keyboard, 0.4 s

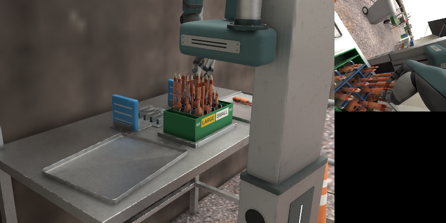R 122 302 1310, -29 90 -32, 73 0 -68, 14, tips 16 26 124, 15 66 125, 7 45 63. Base. Camera 522, 0 32 95, 100 0 0

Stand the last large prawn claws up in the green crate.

> f6 x14
